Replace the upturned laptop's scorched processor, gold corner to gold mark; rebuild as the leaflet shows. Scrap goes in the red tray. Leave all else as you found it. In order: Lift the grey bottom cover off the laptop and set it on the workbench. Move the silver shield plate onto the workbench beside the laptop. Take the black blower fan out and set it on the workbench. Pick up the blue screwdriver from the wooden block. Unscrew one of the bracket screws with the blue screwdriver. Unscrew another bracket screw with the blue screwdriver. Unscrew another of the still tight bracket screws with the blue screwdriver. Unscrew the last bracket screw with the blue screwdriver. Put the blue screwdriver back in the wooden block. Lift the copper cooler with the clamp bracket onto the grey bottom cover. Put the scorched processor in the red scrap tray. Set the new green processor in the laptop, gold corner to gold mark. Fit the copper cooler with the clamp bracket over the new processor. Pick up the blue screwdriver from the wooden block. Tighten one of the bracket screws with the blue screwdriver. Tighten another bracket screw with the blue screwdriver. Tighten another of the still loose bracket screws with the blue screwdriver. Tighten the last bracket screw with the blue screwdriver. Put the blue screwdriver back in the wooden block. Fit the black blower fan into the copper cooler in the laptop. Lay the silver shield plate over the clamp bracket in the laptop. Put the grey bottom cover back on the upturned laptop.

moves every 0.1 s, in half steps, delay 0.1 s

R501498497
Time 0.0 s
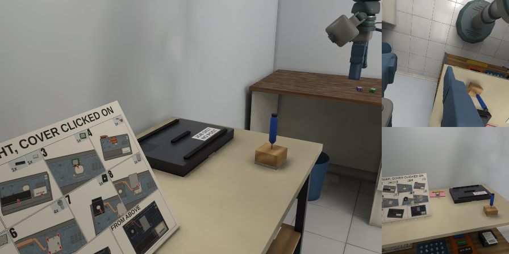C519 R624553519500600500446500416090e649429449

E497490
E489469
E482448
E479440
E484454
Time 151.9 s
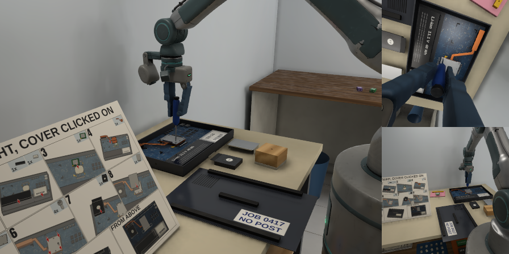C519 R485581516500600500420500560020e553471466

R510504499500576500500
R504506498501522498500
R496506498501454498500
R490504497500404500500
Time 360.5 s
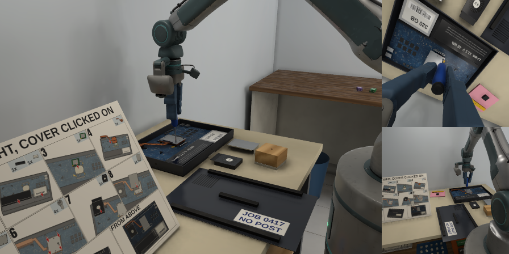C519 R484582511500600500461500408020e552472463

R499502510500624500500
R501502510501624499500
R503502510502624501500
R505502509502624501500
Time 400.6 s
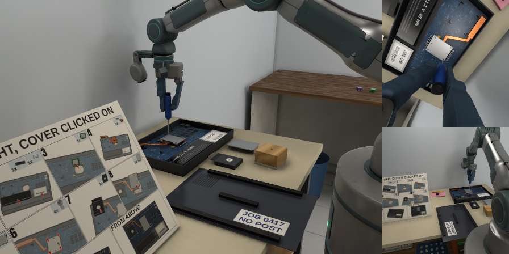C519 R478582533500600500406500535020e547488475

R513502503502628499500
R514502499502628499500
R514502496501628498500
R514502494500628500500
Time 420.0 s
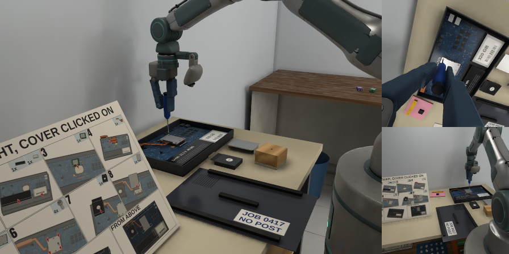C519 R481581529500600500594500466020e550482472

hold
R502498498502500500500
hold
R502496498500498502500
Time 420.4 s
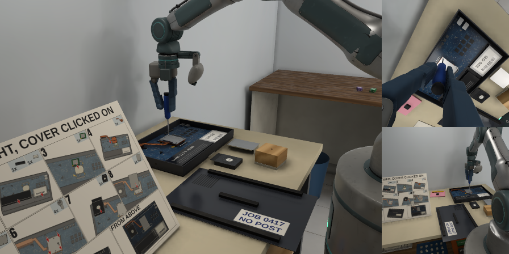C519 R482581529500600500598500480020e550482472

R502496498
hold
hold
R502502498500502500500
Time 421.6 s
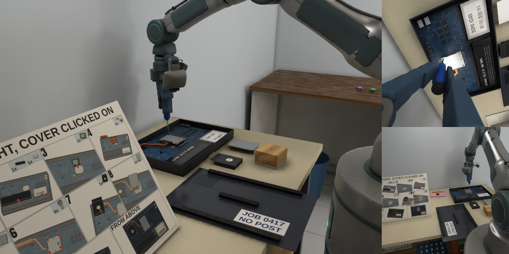C519 R479582528501600500527500404020e548484472

R493502507502626502500
R494502508502628502500
R496502509502628499500
R498502510503628501500
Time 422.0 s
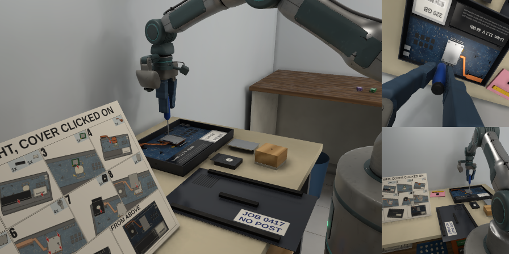C519 R477582530501600500444500417020e547486473

R502502512501628502500
R504502511502630501500
R506502511502624501500
R501498496500490500500
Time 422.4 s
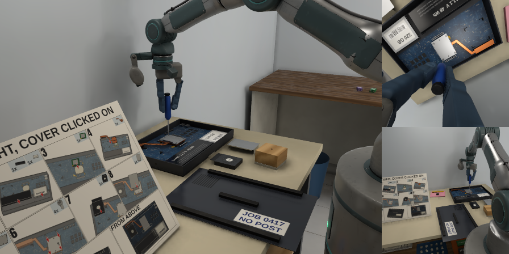C519 R477582532500600500401500490020e547488474

hold
hold
hold
R502498499
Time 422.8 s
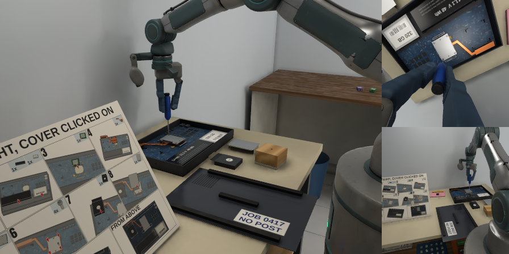C519 R477582531500600500403500475020e547488474

R502498499500502500500
R504500501500538500500
R507504506500582500500
R507504505500578500500
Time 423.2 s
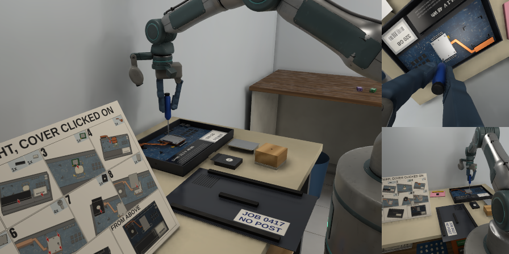C519 R477582532500600500400500491020e547488474

R504504502500540500500
hold
hold
hold
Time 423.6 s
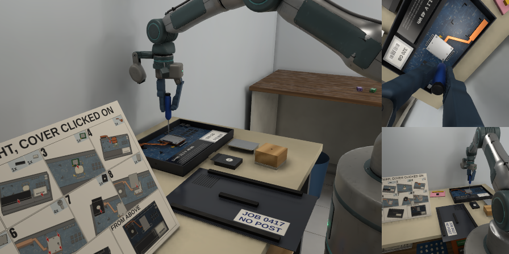C519 R477582533500600499402500518020e547488475

R502502498502486500500
R501498496502472502500
R502490498502476502500
R502482498500486500500
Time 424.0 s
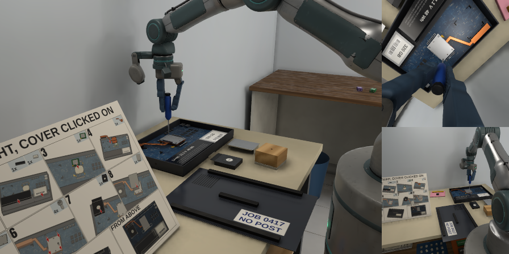C519 R477582532500600500400500507020e547488475

R500478498500486500500
R504480494502476500500
R522484482502470500500
R545488469502468500500
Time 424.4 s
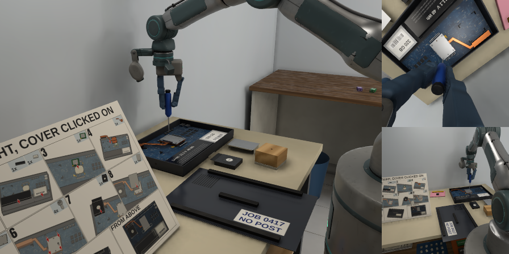C519 R477579532500600500400500494020e548486474

R572490456502470500500
R590490448502470500500
R599490444500470500500
R601492443500470500500
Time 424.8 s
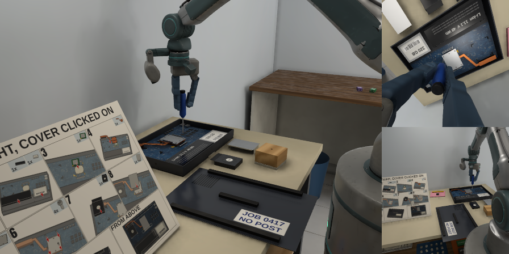C519 R492578523499600502404499473020e556472468

R600492443500470500500
R600490443501470498500
R601490443501470498500
R602492444501470498500
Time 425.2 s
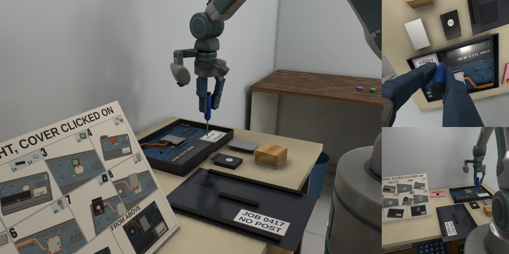C519 R512577512498600503412499453020e569458460

R601492444500470500500
R600490443500470500500
R601490445500470500500
R602490443501468498500
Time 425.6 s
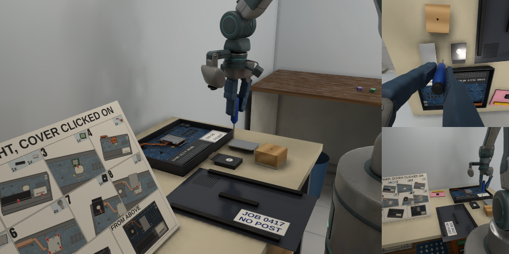C519 R532576501496600503424499435020e582448451

R599492446501468499500
R595492448500470500500
R579494456500470500500
R559494468500472500500
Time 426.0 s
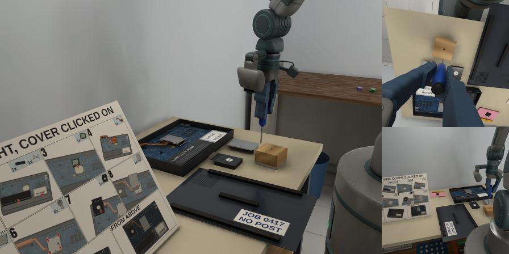C519 R551575491495600503439499420020e595441441

R532496482502482499500
hold
hold
hold
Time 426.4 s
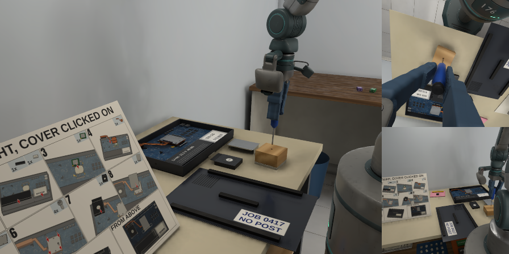C519 R557574488495600503448500414020e600439437

hold
hold
R501504497
R501510497
R501512497
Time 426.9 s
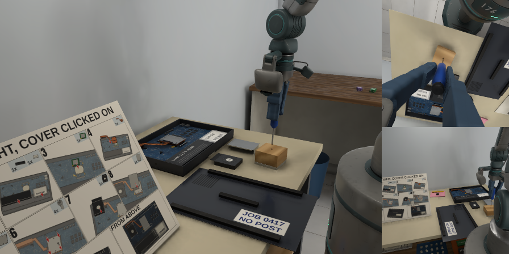C519 R557575488495600503448500414020e600439437

R502508499
hold
R502500499
hold
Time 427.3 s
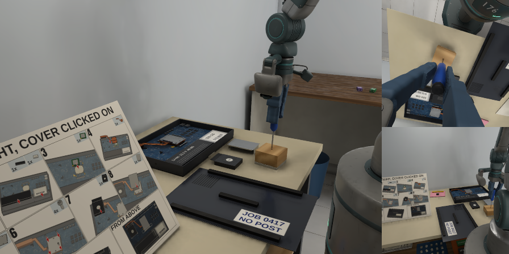C519 R557577488495600503448500414020e599440439

hold
R501498497
R500498496
R500500496
R501502497
R501504497
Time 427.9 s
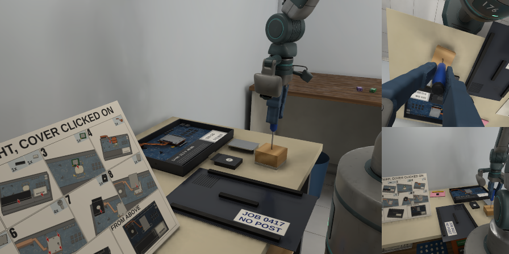C519 R557577488495600503448500414020e599440439

R501504497
R501502497
hold
R501498497498500501500
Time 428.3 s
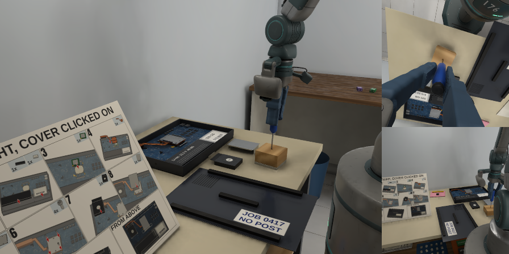C519 R557578488495600503448500414020e598440439

hold
hold
R502508499
R501520497
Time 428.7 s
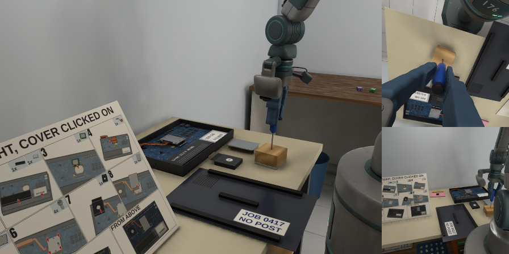C519 R557578487495600503448500414020e598440439

R501526497
R501524497
R501524497
R501522497
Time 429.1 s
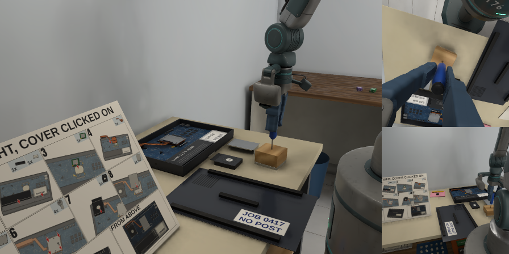C519 R557584487495600503448500414020e595442443

R501514497
R501504497
hold
hold
R501498497500500500520
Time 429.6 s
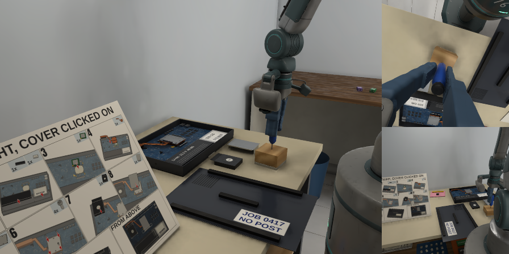C519 R557587487495600503448500414020e593443445

hold
hold
hold
hold
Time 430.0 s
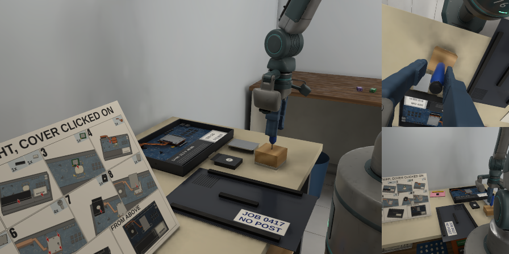C519 R557587487495600503448500414041e593443445

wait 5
R498478497
R496456493
R498432492
R500424496
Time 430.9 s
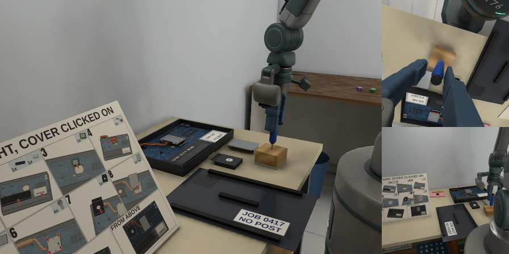C519 R556581487495600503448500414041e595441442

R502430499
R497448499499500498526
R481478500497500499500
R460504499
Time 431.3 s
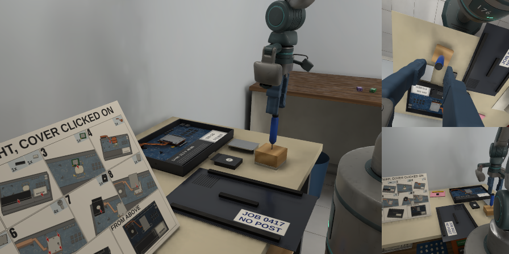C519 R555569487495600503448500414050e603438433

R438536498495498499500
R421558497492498498500
R412572497492498498500
R412574497493500500500
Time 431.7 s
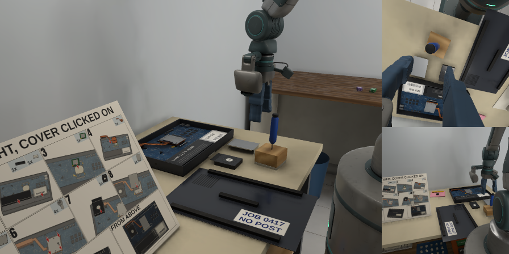C519 R542577487497600498449497414067e593442441

R424578494
R440584496497500502500
R466580497
R486564499
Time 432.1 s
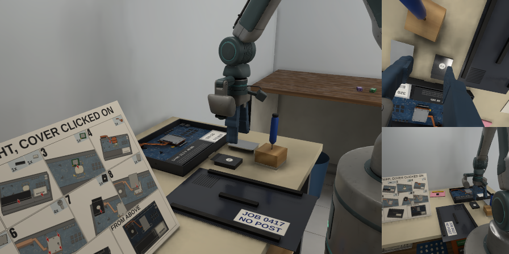C519 R528594486498600495449494414067e575451452

R499536498
R503512498
hold
hold
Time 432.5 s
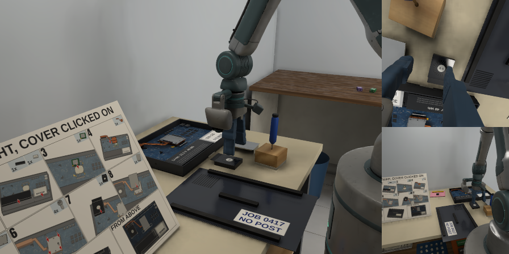C519 R527601486497600495449494414067e569456457

hold
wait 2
R492510482
R482522466
R480530463
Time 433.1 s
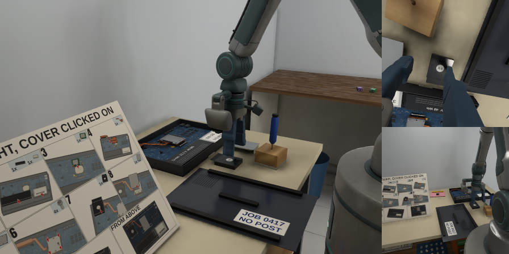C519 R526602484497600495449494414067e568456456

R485530474
R496526489
R502520499
R504510502
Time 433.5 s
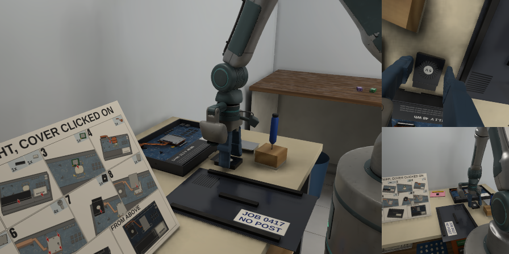C519 R523608480497600495449494414067e562460456

hold
hold
R502498499500500500486
hold
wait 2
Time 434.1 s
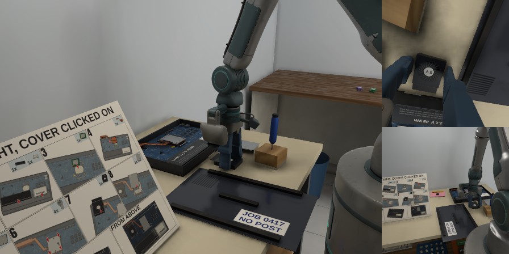C519 R523609480497600495449494414067e562461457

hold
hold
R501496497500500500495
hold
hold
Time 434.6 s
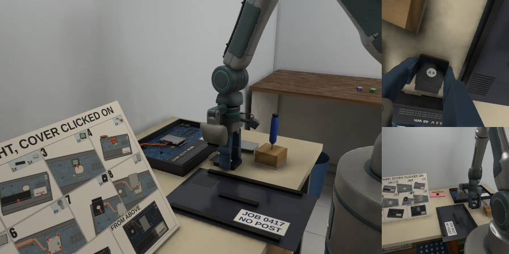C519 R523609480497600495449494414057e562461457

hold
R502486499
R500472500
R494448501
R481434504
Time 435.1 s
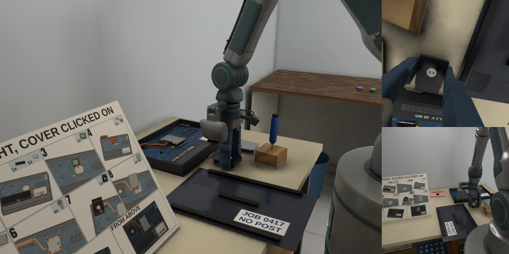C519 R523606480497600495449494414057e563459456

R448448510
R416474515503500501500
R393494519
R388498520504500502500
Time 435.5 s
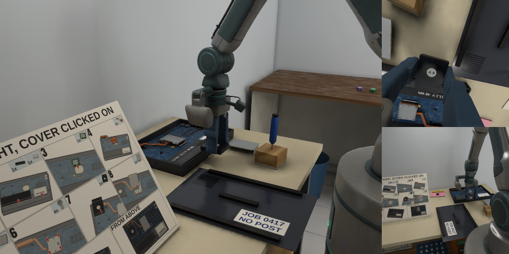C519 R511598483497600496449495414057e564458453

R391498520504500502500
R393498519505500504500
R393496519505500504500
R391496520504500502500
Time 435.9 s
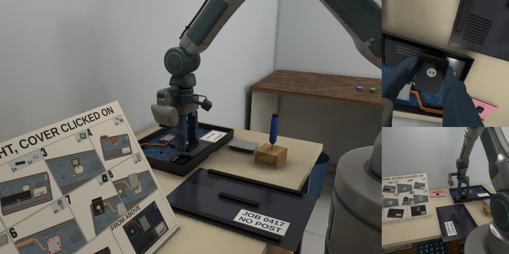C519 R489598487497600498449497414057e553466454

R394498521505500501500
R398500521
R419502516504500502500
R442508511502500503500
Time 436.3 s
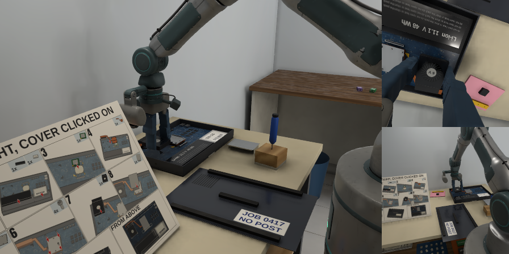C519 R468598491497600501449499414057e542478455

R471522506
R491532501
R502524499
hold
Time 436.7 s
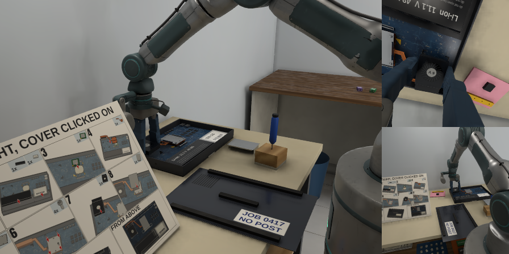C519 R462603492496600501449499414057e537485456

hold
hold
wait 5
R503506501501500502500
R504510502502500503500
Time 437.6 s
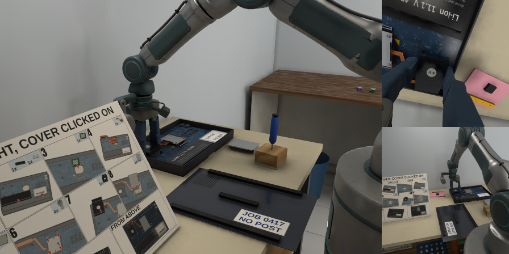C519 R462603492495600501449499414057e537486456

R504512502
hold
R502500499
R501498497501500502500
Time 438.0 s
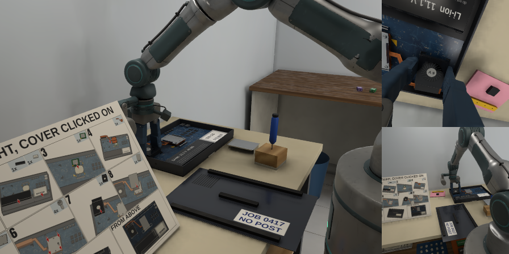C519 R462605492494600502449499414057e537486457

R500498496498500504500
R501498497491500505500
R502498496491500505500
R504498495497498502500
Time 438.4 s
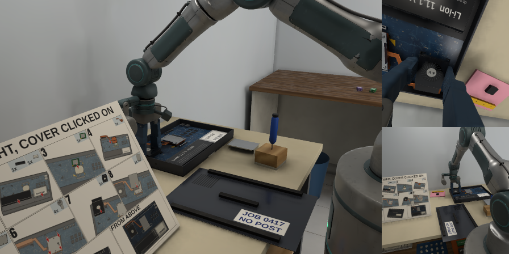C519 R462605492492600499449495414057e537486457

R504500495499498498500
R502502496497498495500
R502502499495502496500
R502502499497502495500
